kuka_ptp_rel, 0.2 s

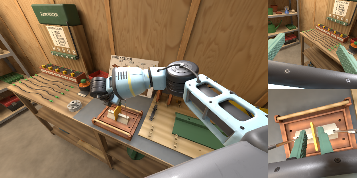R joints 101 7 -104 80 -112 90 116, 535 -50 155, 37 -32 -87, -65 -76 0, 24. L joints 2 40 74 139 -113 79 -7, 285 557 436, 98 19 -9, 17 -97 -16, 110. Torso joints 514. Base. Head -16 38. Camera 98 -24 592, 76 -22 -62, -28 -96 0

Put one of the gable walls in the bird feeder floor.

R: PTP_REL {A1 1.90, A2 3.00, A3 0.45, A4 -1.56, A5 0.33, A6 -0.50, A7 -5.09}
L: PTP_REL {A1 0.00, A2 -0.03, A3 0.09, A4 -0.06, A5 0.08, A6 0.00, A7 -0.09}
